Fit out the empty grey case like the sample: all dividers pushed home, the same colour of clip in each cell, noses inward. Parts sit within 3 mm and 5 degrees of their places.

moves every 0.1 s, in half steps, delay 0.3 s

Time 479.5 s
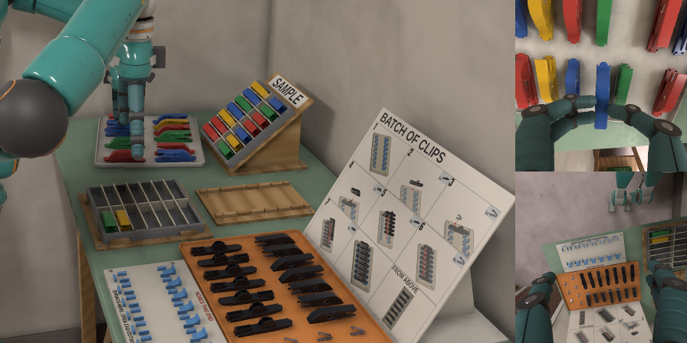C524 R460612535500600501480499598126t500425646i512574647m488574647e437585471 L427674715500600500520500402013t500516630i512486630m488486630e355596718

L523500393500454500500t500491495i500507496m500507496
L521500395500454500500e564494496
L521498395497454500500e572486490
L523496393498454499500t500490494i500508496m500508496e581490485
L521500392500452500500e588490480
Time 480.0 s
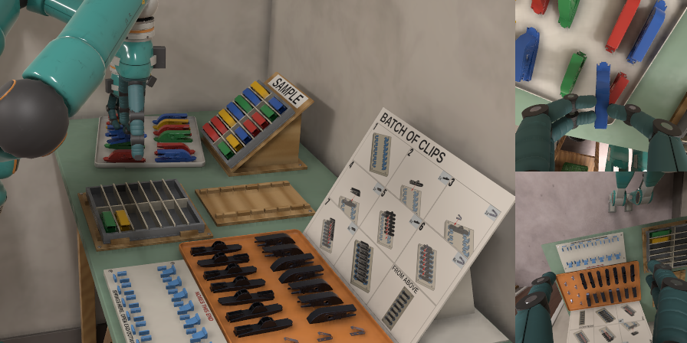C524 R460612535500600501480499598126t500425646i512574647m488574647e437585471 L433672689500600501555501416013t500516630i512486631m488486631e364596718

L523500393497452500500t500489493i500509495m500509496
L523498393498454499500
L520500393500454500500t500488492i500510494m500510495
L521500395500454500500
L524498394498452499500t500487492e592490439
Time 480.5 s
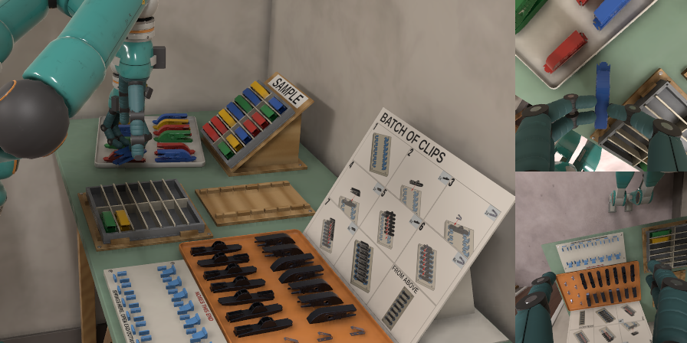C524 R460612535500600501480499598126t500425646i512574647m488574647e437585471 L439671659500600500585500448013t500516630i512486631m488486631e387593713

L523498393498452499500e587484429
L521498395497454500500t500486491i500512494m500511494e582488420
L523498393497454500500e575490414
L521498395498454499500t500485490i500512493m500512494
L522500398500454500500
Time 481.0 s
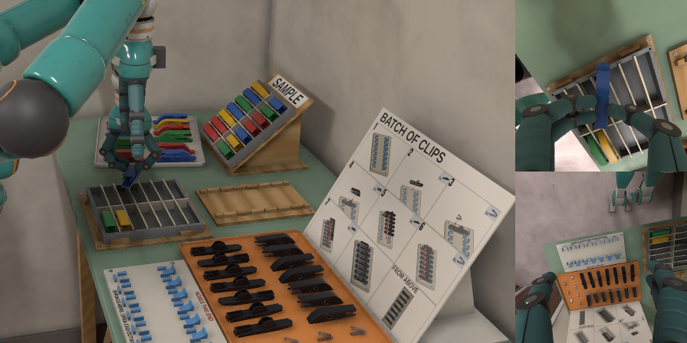C524 R460612535500600501480499598126t500425646i512574647m488574647e437585471 L445671630500600500599500488013t500516630i512486630m488486631e413590698

L518506411500462500500t500484489i500513493
L515514434498472499500
L508516460498482499500t500483488i500514492m500513493
L503516484
L500512497t500482487m500514492
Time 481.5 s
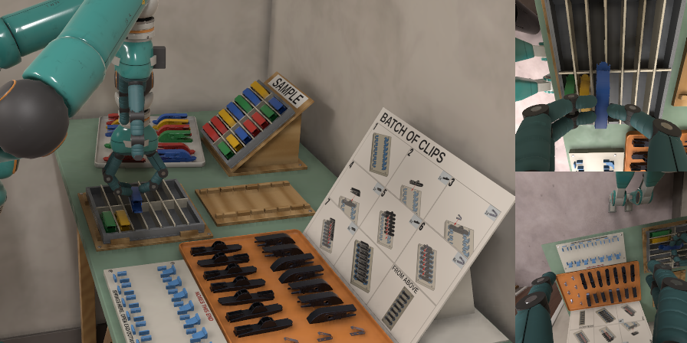C524 R460612535500600501480499598126t500425646i512574647m488574647e437585471 L451672603500600500596500527012t500516630i512487631m488487631e431589674

hold
Lt500481486i500515491
hold
hold
L500502500
L500506500
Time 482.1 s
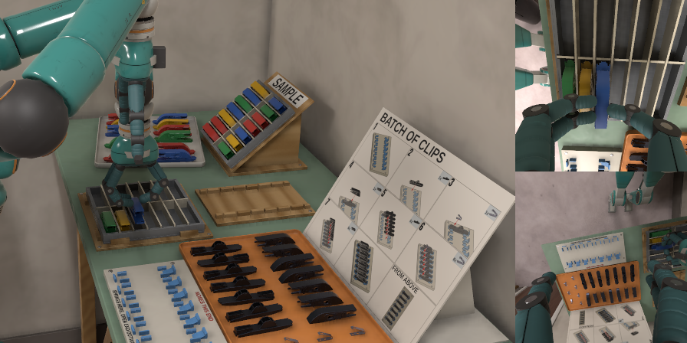C524 R460612535500600501480499598126t500425646i512574647m488574647e437585471 L451675600501600500595499532012t500516630i512487631m488487631e434591669

L500510500
L500514500
L500516500
L500518500
L500514500
L500510500
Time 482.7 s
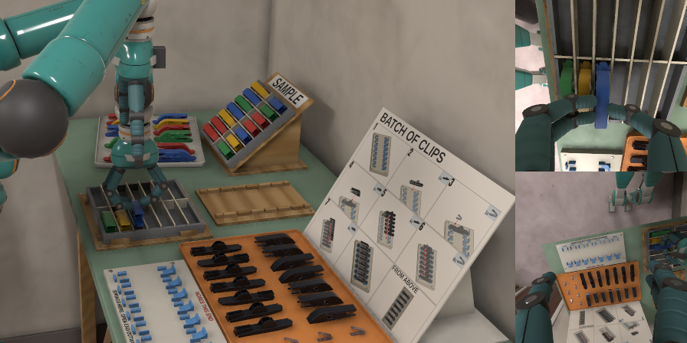C524 R460612535500600501480499598126t500425646i512574647m488574647e437585471 L451677600501600500595500532012t500516631i512487631m488487631e435592669

hold
hold
hold
Lt500490494i500508496m500507497
Lt500500499i500501500m500501500
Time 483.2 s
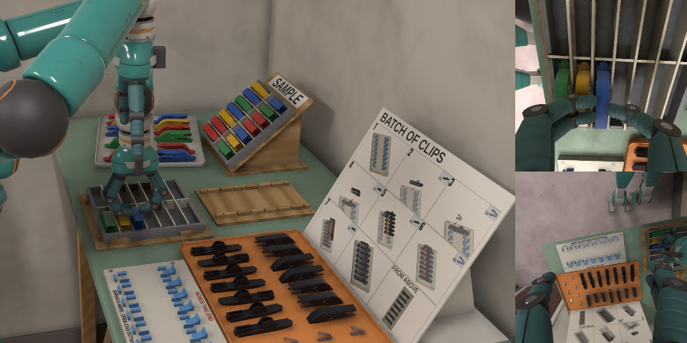C524 R460612535500600501480499598126t500425646i512574647m488574647e437585471 L451680600501600500595499532012t500516631i512487631m488487631e435594668

Lt500502500i500499500m500499500
Lt500503500i500497500m500497500
Lt500504500i500495500m500495500
L500502500i500496500
Lt500501500
hold
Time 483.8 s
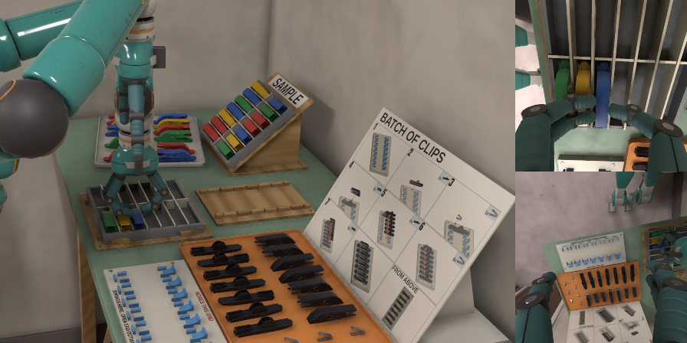C524 R460612535500600501480499598126t500425646i512574647m488574647e437585471 L451680600501600500595499532016t500518630i512485631m488485631e435594668

L500496500t500499500
L500492500t500499499
L498486509500506500500
L495482525500516500500
L490484552500530500500e473484548
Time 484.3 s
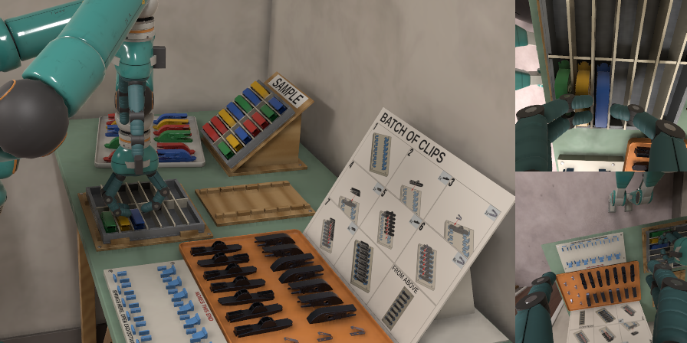C524 R460612535500600501480499598126t500425646i512574647m488574647e437585471 L451680600501600500595499532021t500520630i512482631m488482631e435594668

L485490579500546500500
L482494598500558500500
L482498608500566500500
L479500611500568500500
L479498611502568501500e417502585
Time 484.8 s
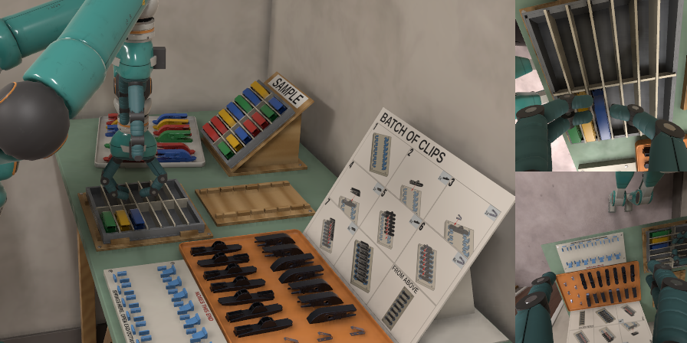C524 R460612535500600501480499598126t500425646i512574647m488574647e437585471 L449676613501600499600499505020t500519629i512482631m488482631e430592679

L479498611502566501500e413496571
L480498609502566501500
L480498609502568501500
L479498611500568500500
L480498609500568500500
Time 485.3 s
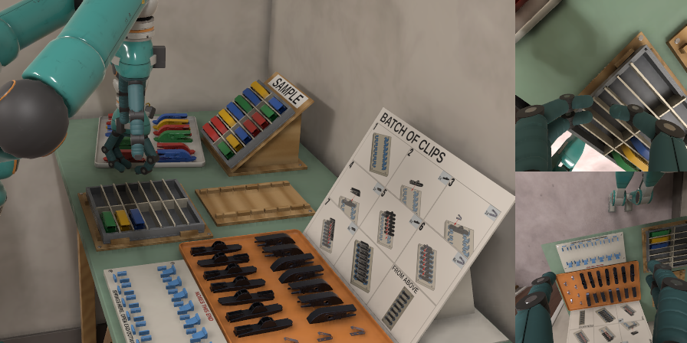C524 R460612535500600501480499598126t500425646i512574647m488574647e437585471 L443675644500600499584500446020t500519629i512482631m488482631e408593703

L479498611503568500500
L481500602503562500500
L484504589500556500500
L488508566500542500500
L494510537502524501500
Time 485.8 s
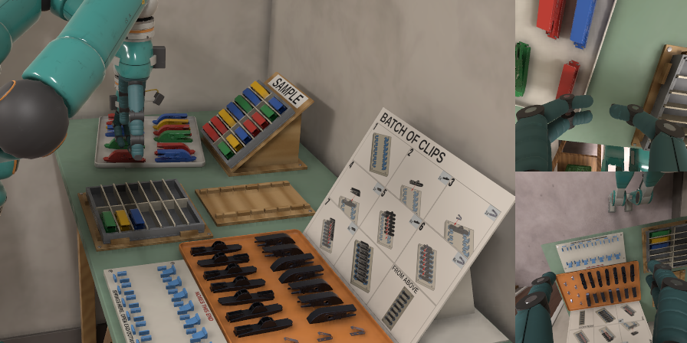C524 R460612535500600501480499598126t500425646i512574647m488574647e437585471 L437675674500600500536500407020t500519629i512482631m488482631e382595716

L498506514502510501500
L500502503
L500500500501502498500
hold
L500500500500500500500
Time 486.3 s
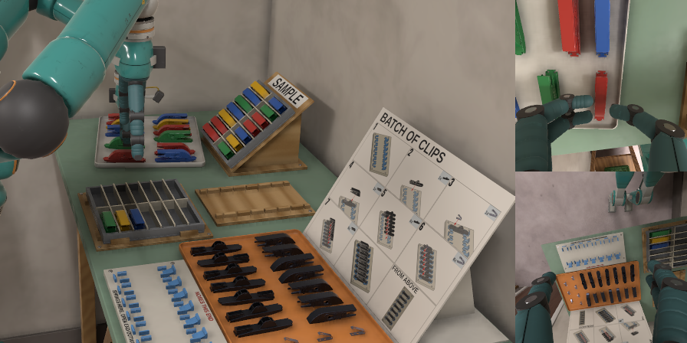C524 R460612535500600501480499598126t500425646i512574647m488574647e437585471 L435677686499600500511500401020t500519629i512482631m488482631e371597718

L500504500
L500512500
L500520500
L499524502498498499500
L499524502
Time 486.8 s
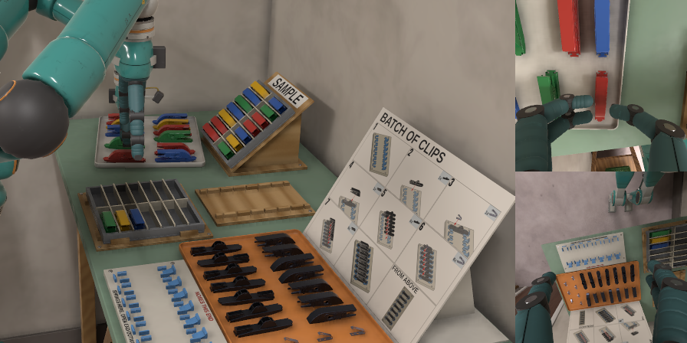C524 R460612535500600501480499598126t500425646i512574647m488574647e437585471 L435677686499600500510500401020t500519629i512482631m488482631e371597718

L500518500
L500510500
L500504500
hold
hold
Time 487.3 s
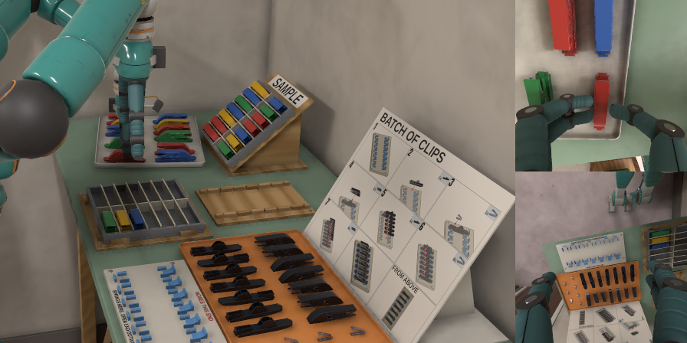C524 R460612535500600501480499598126t500425646i512574647m488574647e437585471 L435683686500600499511499401020t500519629i512482631m488482631e372598718

Lt500495500i500505500m500506500
hold
Li500505500
Lt500499498i500502498m500503498
Lt500498498i500502498
Lt500497498i500503498m500504498
L500496500m500503499
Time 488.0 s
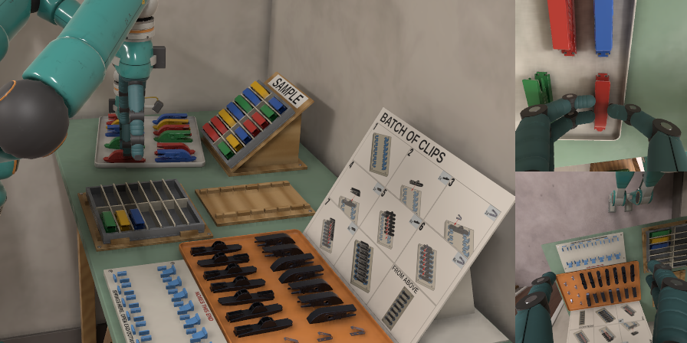C524 R460612535500600501480499598126t500425646i512574647m488574647e437585471 L435683686500600500511500401014t500516630i512485631m488485632e372598718

L500488500i500502500
L500472497
L500456494500502500500t500495498i500503500m500503499
L504454480500510500500i500504499m500504498e505484494
L514464456502522501500t500494497i500504498m500505498
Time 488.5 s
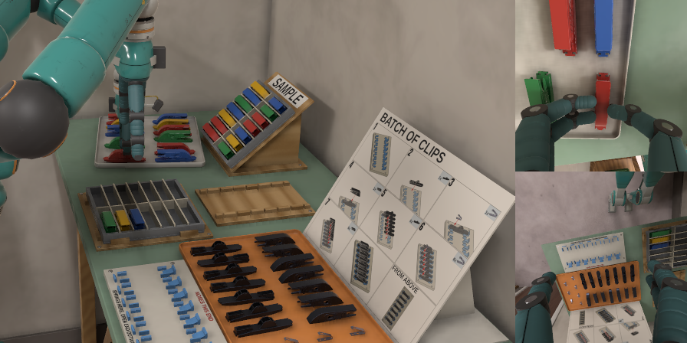C524 R460612535500600501480499598126t500425646i512574647m488574647e437585471 L435682686500600500511500401013t500516629i512486630m488486631e372598718

L521476429500534500500i500505497m500506497
L525490409500542500500t500493496i500506497
L528498396500548500500t500492496m500507497
L530500391500550500500
L530498391500550500500e599490455
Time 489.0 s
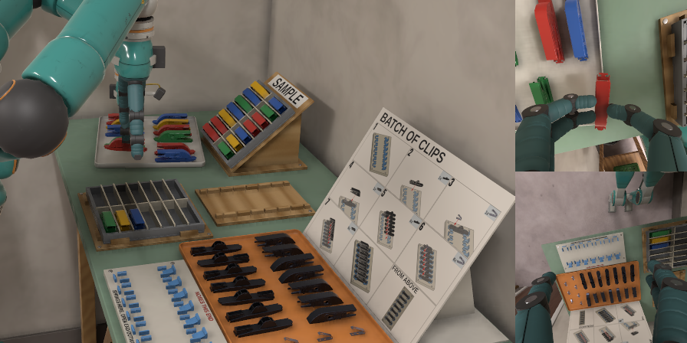C524 R460612535500600501480499598126t500425646i512574647m488574647e437585471 L438672677500600500496500400013t500516630i512486631m488486631e377594716

L530498391500550500500t500491494i500507496m500508496
L528498393497550500500
L530498394497550500500t500489494i500508496m500509496
L530498394498548499500e583500427
L528498393498548499500e577500421
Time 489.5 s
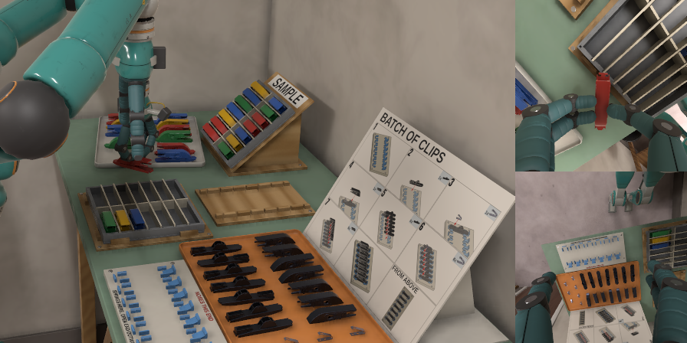C524 R460612535500600501480499598126t500425646i512574647m488574647e437585471 L446671648500600501451501413013t500516630i512486631m488486631e403593706

L528498393498550499500t500488492i500510495m500510494e570502418
L528500396500548500500e564506413
L524506410500542500500e552512423
L519512432498532499500t500487491i500511494m500511494e535514443
L512516458498518499500
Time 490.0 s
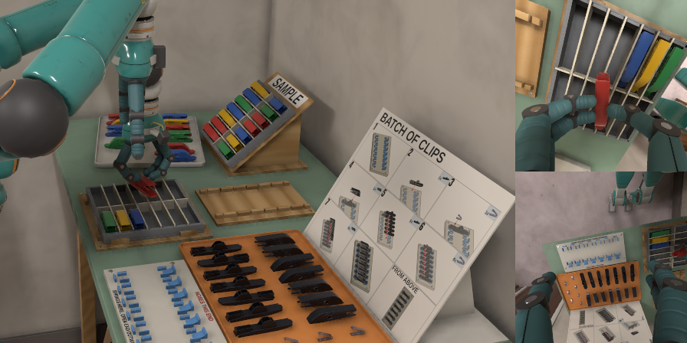C524 R460612535500600501480499598126t500425646i512574647m488574647e437585471 L454671618500600500417500444012t500516630i512486631m488486631e426593685

L504518483498508499500t500486490m500512493
L503510497
Lt500485490i500512494m500513493
hold
Lt500484489i500513493
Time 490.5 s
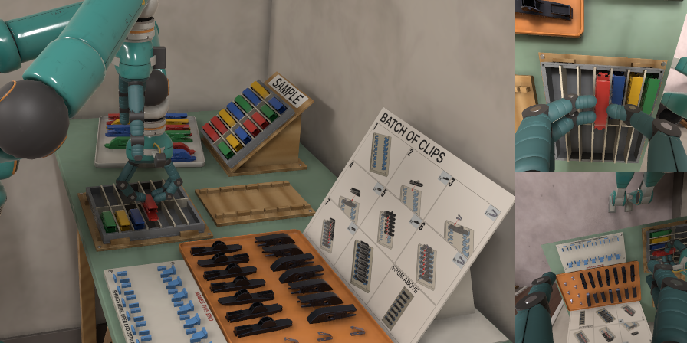C524 R460612535500600501480499598126t500425646i512574647m488574647e437585471 L458674602500600500406500467012t500516630i512486631m488486631e435596671

Lt500483488m500514492
L499502502
L499504502i500514492m500515491
L499508502502500501500t500482487i500515492
L499512502
L497514500
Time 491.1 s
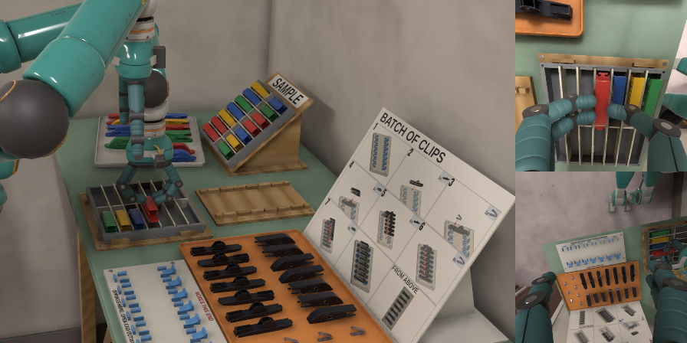C524 R460612535500600501480499598126t500425646i512574647m488574647e437585471 L458675603501600500406501467012t500516630i512486631m488486631e435597671

L497516500
L500516500
L500514500t500481486i500515491m500516491
L500508500
hold
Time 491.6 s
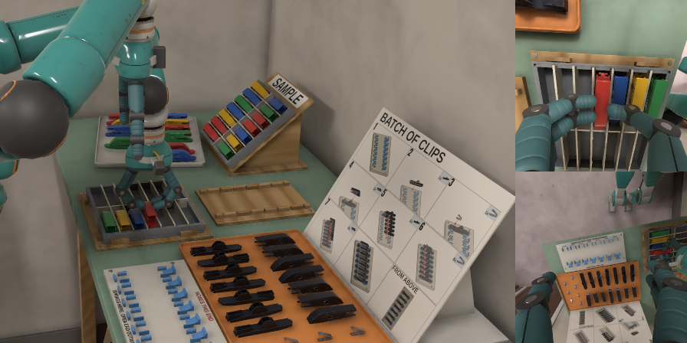C524 R460612535500600501480499598126t500425646i512574647m488574647e437585471 L457678603500600501406500467012t500516630i512486631m488486631e435599671

hold
Lt500485490i500512494m500512494
Lt500495497i500504498m500504498
Lt500501500i500499500m500499500
Lt500502500i500498500m500498500
Lt500504500i500496500m500496500
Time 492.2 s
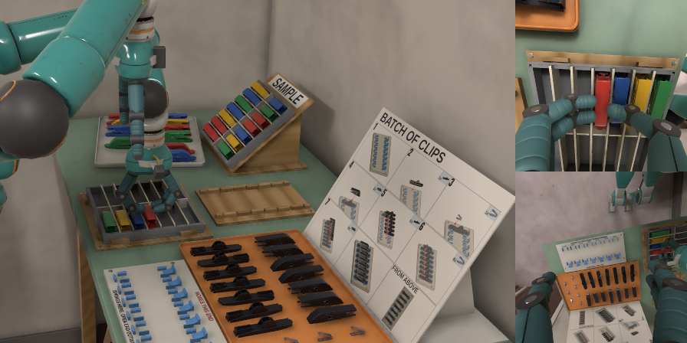C524 R460612535500600501480499598126t500425646i512574647m488574647e437585471 L458680603500600500406500467012t500516630i512486631m488486632e436600671

Lt500504500i500496500m500495500
Lm500497500
Lt500500499m500499499
hold
L500496500
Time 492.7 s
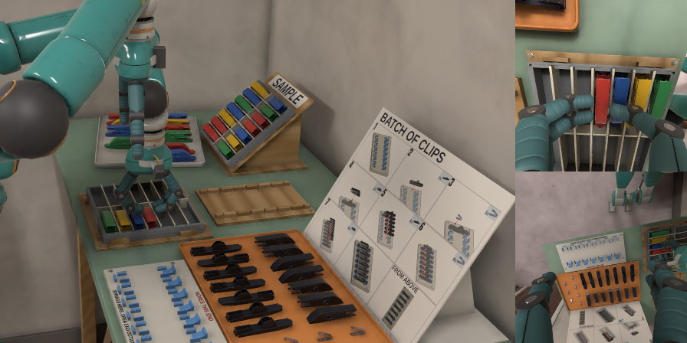C524 R460612535500600501480499598126t500425646i512574647m488574647e437585471 L458680603500600500406500467020t500520630i512483631m488482632e436600671

L500490503500498500500
L501484517500494500500
L501484535500486500500
L501488564500474500500
L502492591500464500500e457488569
L503496605502458501500e448490577
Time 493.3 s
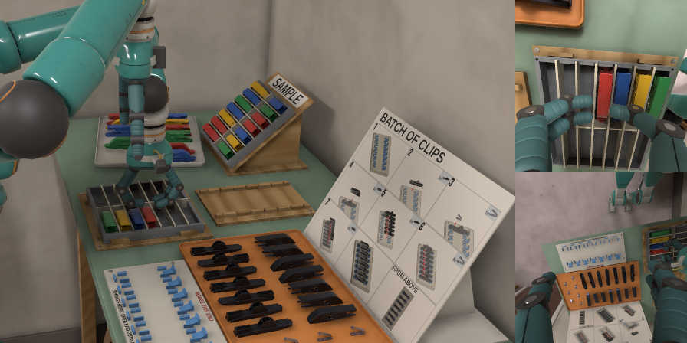C524 R460612535500600501480499598126t500425646i512574647m488574647e437585471 L458677605500600500407500464020t500519629i512482631m488482631e435599673

L502498609502456501500e442494574
L502500609500456500500e438494570
L502500609500456500500
L502498612500456500500
L503500610502456501500
